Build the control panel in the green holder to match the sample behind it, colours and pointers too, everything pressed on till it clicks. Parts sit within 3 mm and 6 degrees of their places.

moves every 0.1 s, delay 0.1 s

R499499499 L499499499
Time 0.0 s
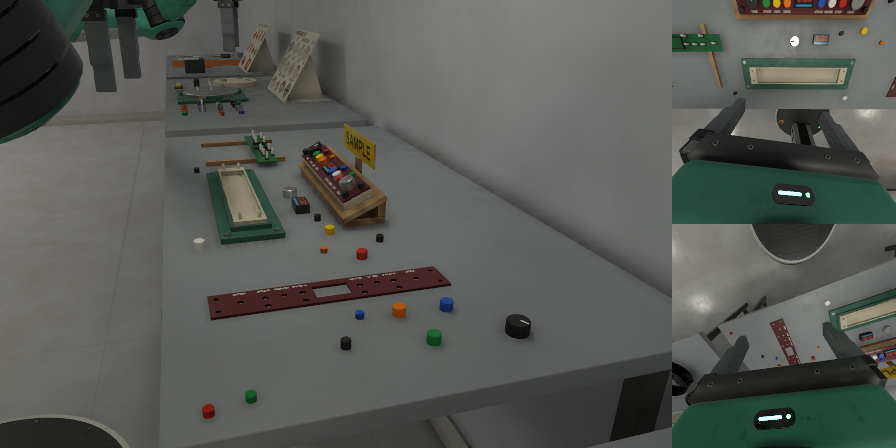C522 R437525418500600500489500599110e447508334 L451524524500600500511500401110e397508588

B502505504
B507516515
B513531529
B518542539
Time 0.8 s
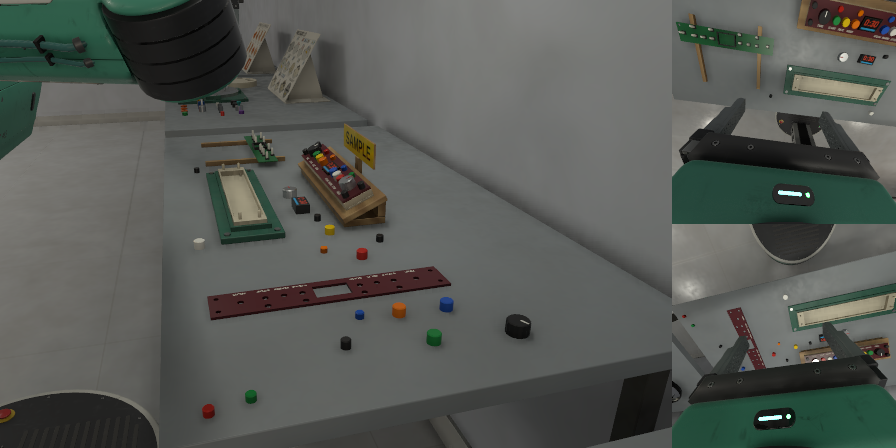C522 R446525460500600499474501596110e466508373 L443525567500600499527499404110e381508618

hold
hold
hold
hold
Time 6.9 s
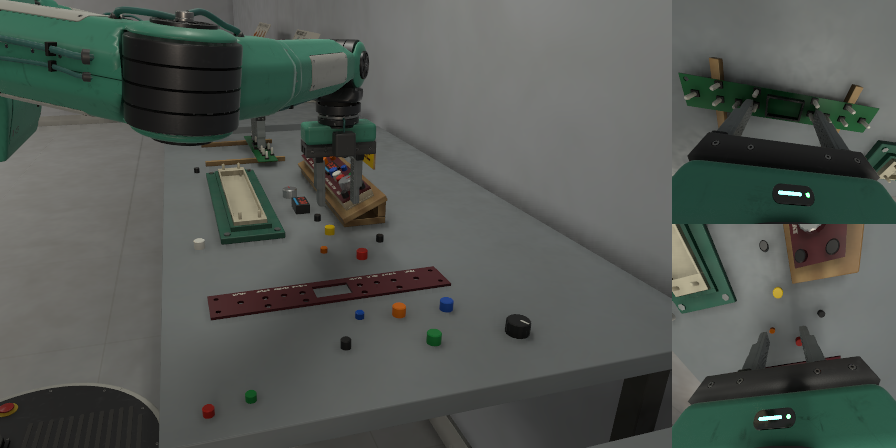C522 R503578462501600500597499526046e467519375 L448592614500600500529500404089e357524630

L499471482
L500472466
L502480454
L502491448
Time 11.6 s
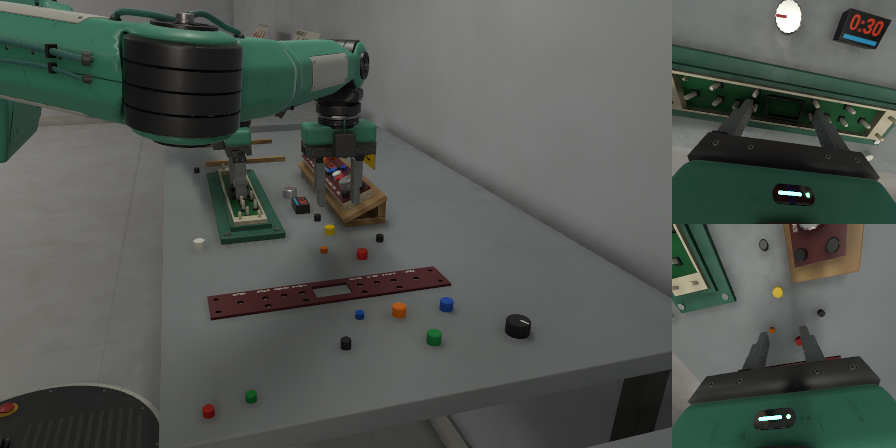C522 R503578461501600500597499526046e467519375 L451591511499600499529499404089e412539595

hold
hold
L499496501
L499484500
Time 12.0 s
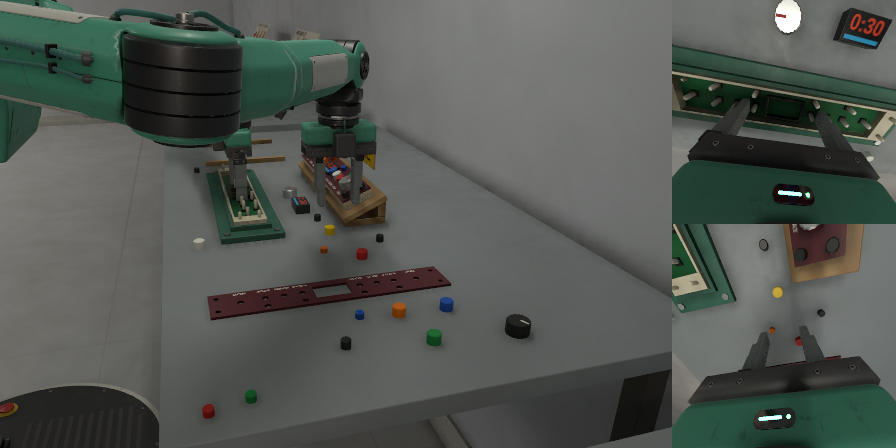C522 R503578461501600500597499526046e467519375 L451591511499600499529499404098e412539595

L499474502
L500478512
R498499501 L502490525500500500460
R491501508 L504496541500500500460
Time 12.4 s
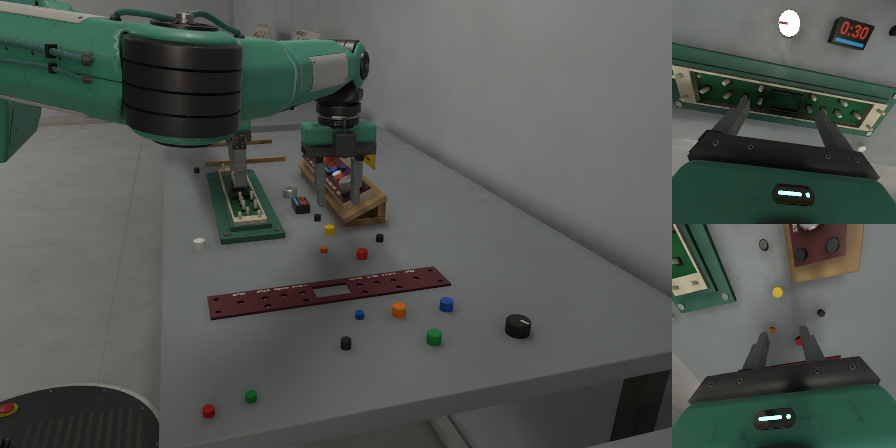C522 R503578461501600500597499526046e467519375 L452584513500600499529499404098e412535597

R483503515 L505496551500500500460
R475505524 L505496556500500500465e469489532
R469507530 L505495557e469488529
R468508536 L505495556e469490526
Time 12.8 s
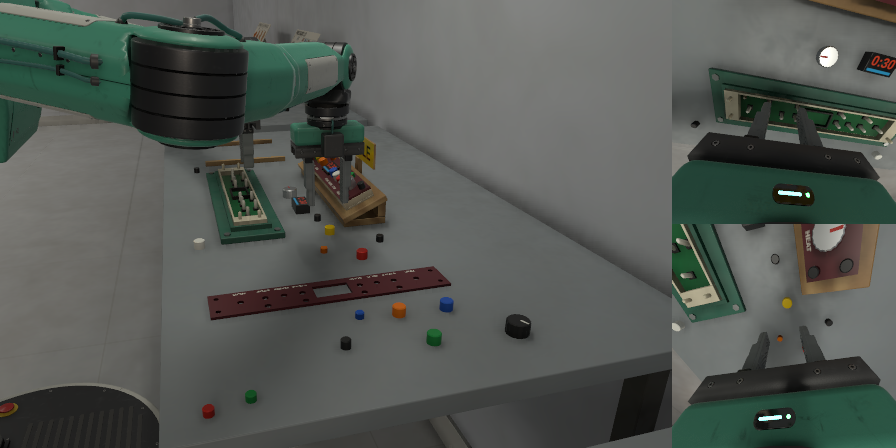C522 R497579467501600500597499526046e468520378 L454582533500600499529499404031e400532609

R471507540 L506495556e470491523
R479505545 L506495556e472491520
R487503547 L505495555e474491517
R493504546 L505496554
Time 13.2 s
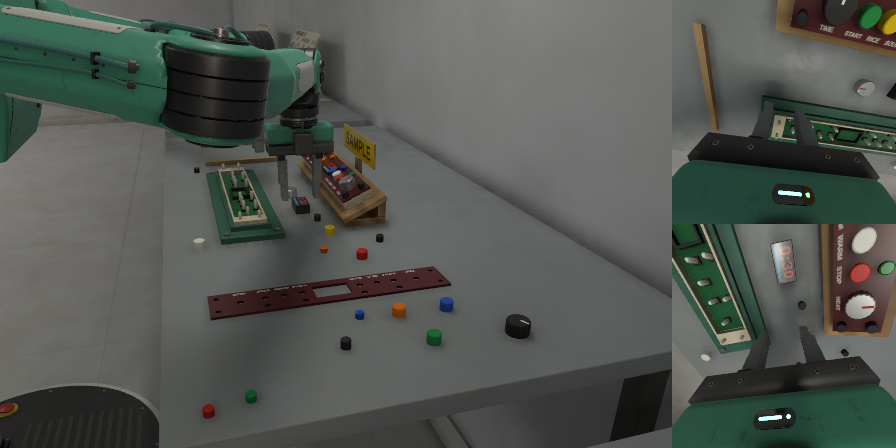C522 R485583484501600500597499526046e471523392 L456581557500600499529499404031e387528619

R497506542 L505496551500500499500
R500510529 L504496541
R500512516 L503496528
R500509505 L501497513
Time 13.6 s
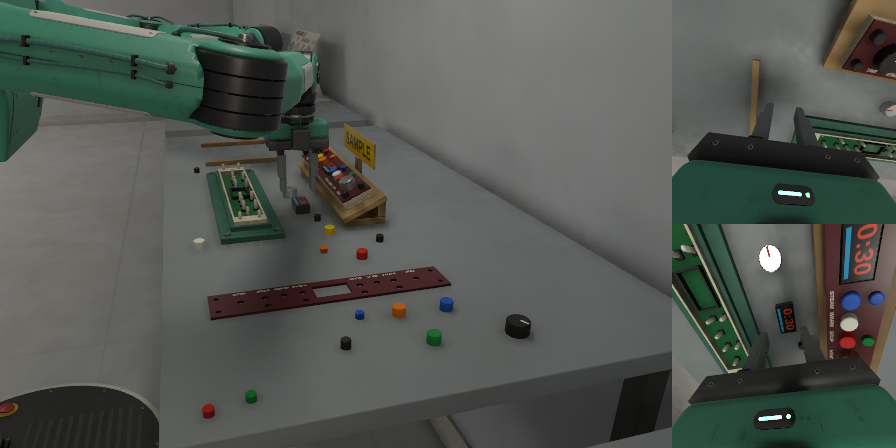C522 R483586501500600499597500526046e473525409 L459579578500600499529499404031e377525624

L500498503
hold
hold
hold
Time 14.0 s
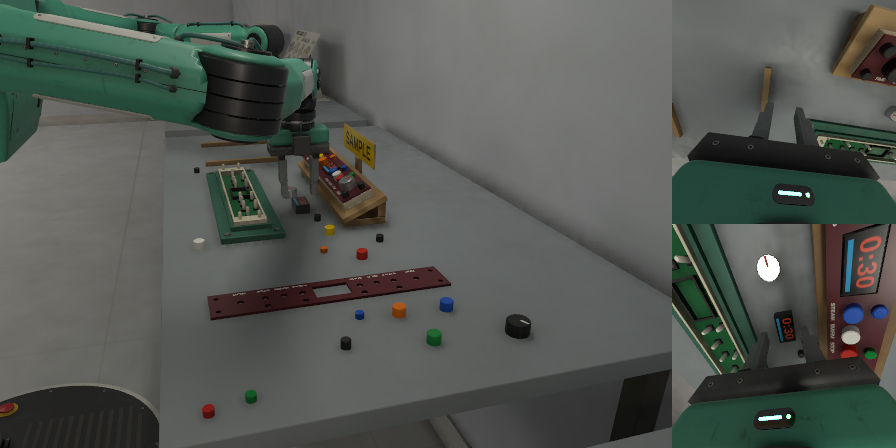C522 R483588503501600500597499526046e473526410 L459579582500600499529499404031e376525625

hold
L499499498
L500499497
hold
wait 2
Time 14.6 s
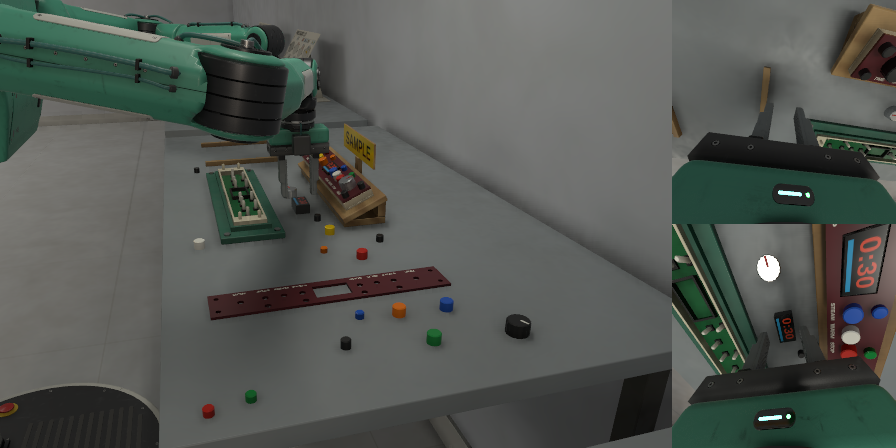C522 R483588503501600500597499526046e473526410 L459579581500600499529499404031e376525625

R500505500
R501510501500500500494
R501511501
R501508500
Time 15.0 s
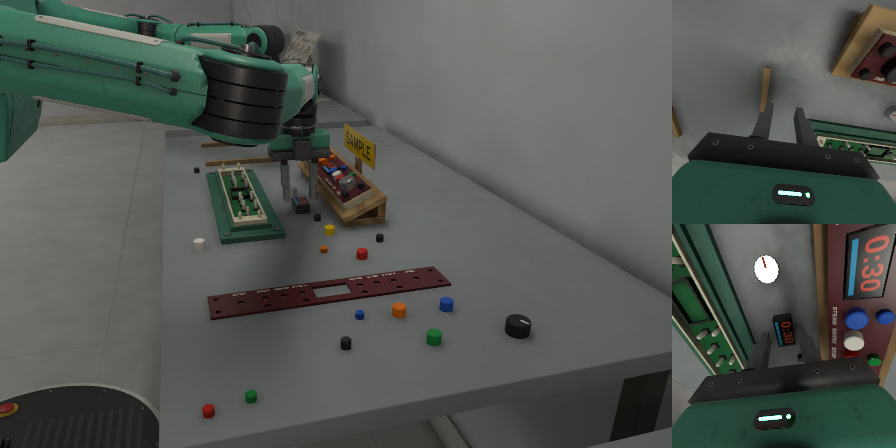C522 R484591503500600500597500526040e473528411 L459579581500600499529499404031e376525625

R499505499
hold
hold
R500499499501500500496
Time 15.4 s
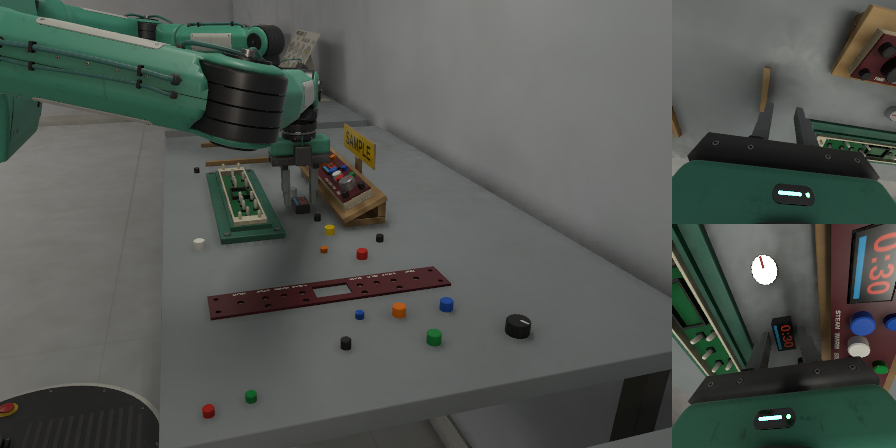C522 R484593503500600500597500526040e473529411 L459579581500600499529499404031e376525625

hold
hold
R499500499500500500479
hold
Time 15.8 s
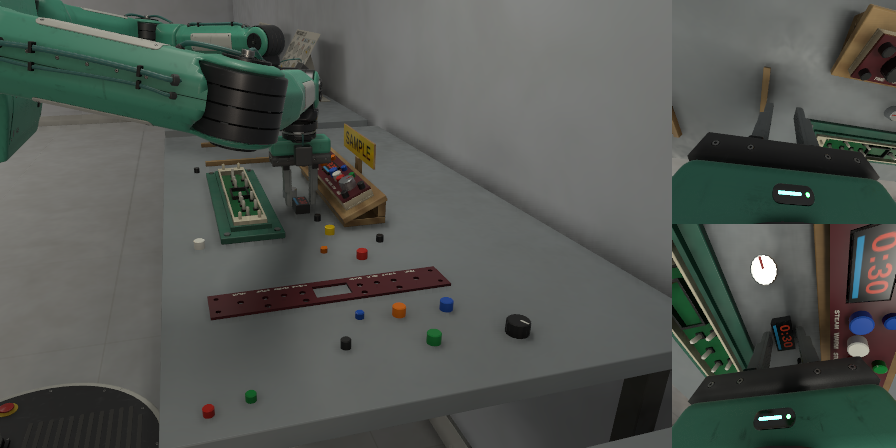C522 R484593504500600501597500526028e473529411 L459579581500600499529499404031e376525625

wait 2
R499498499
R499489499
R497479500
R486471503
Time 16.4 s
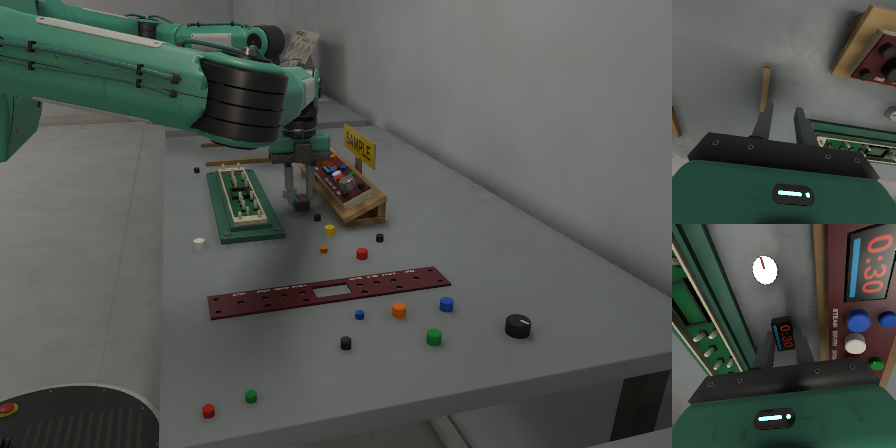C522 R484590504500600500597500526027e473528411 L459579581500600499529499404031e376525625

R472471506500499500500
R460479510
R455489512
R454496513500499500500 L499499499
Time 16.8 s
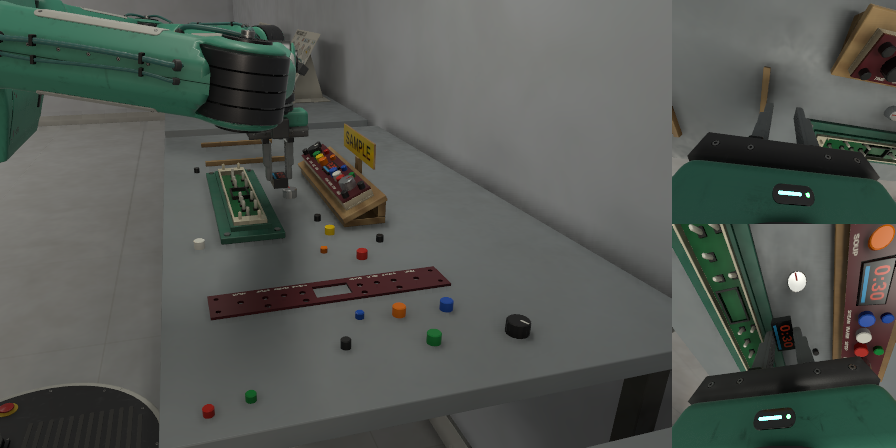C522 R471581507501600501596499527027e474524413 L459579581500600499529499404031e376525625

R456499511
R464500509
R476499506
R487499503
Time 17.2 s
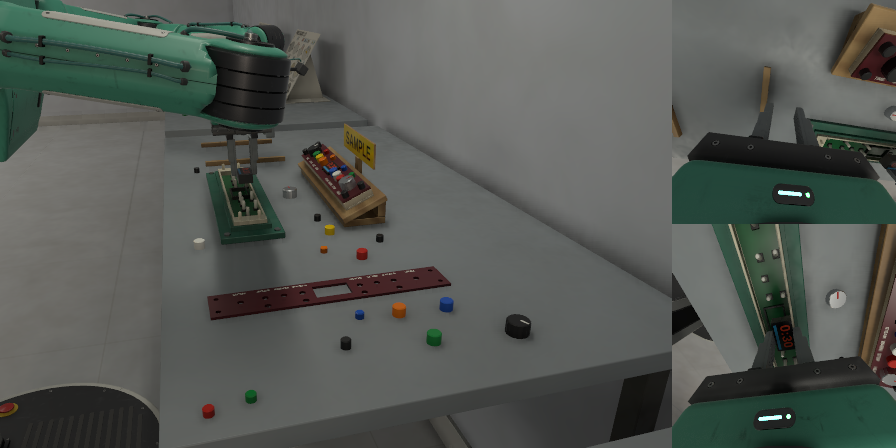C522 R455581512501600501596499528027e473525419 L459579581500600499529499404031e376525625

hold
hold
hold
R499506498500499500500
R499513498
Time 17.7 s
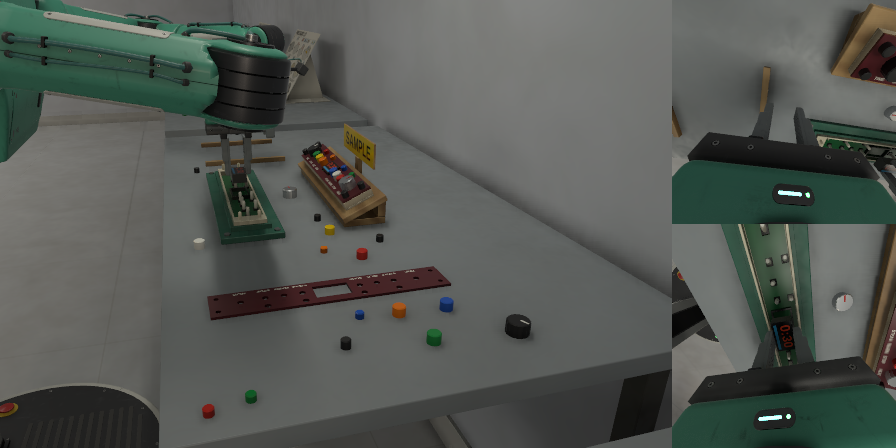C522 R453581512501600501596499528027e473525421 L459579581500600499529499404031e376525625

R500516498
R500516499
R499515499500500500500
R499514499
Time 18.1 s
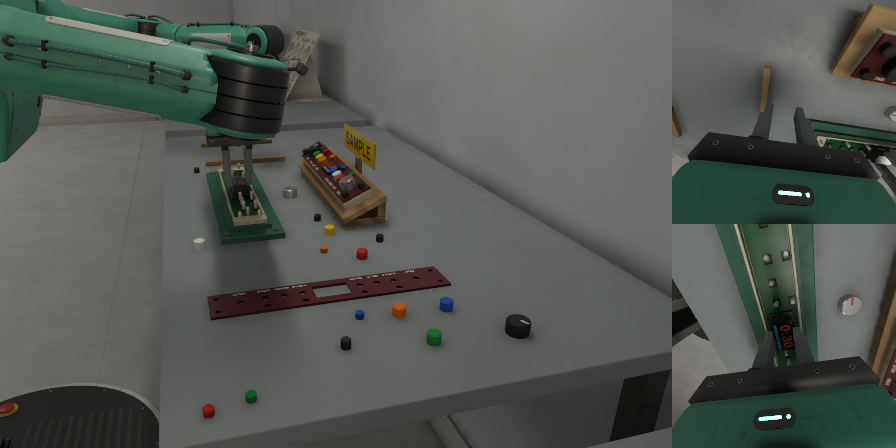C522 R453587512500600500596499529027e473529421 L459579581500600499529499404031e376525625

R499508499
R499508499
hold
hold
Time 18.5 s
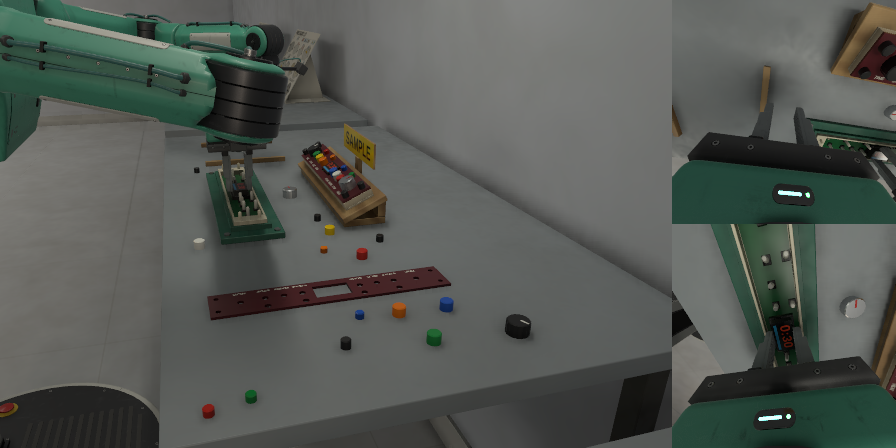C522 R453589512501600500596499529027e472530421 L459579581501600499529499404031e376525625

R499504499
R499500499500500501515
R499500499500500501505
hold
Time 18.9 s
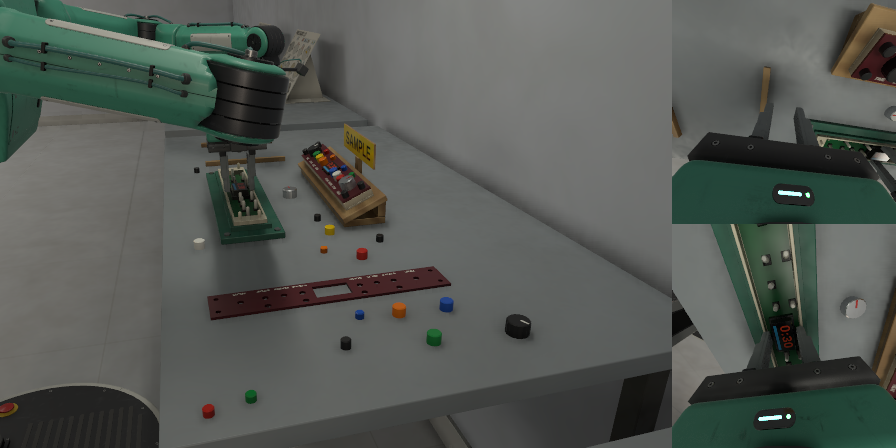C522 R453589512500600500596500529040e472530421 L459579581500600499529499404031e376525625

hold
R499496498
R500486499
R500476497
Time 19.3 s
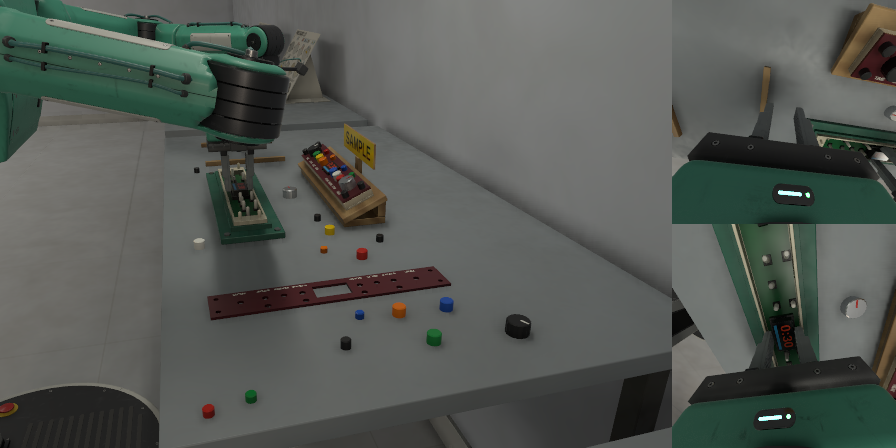C522 R453588512500600500596500529032e472530421 L459579581500600499529499404031e376525625

R504481490500504499500
R509492480500509500540
R515499469500514500540e501496469
R519500462500517500540
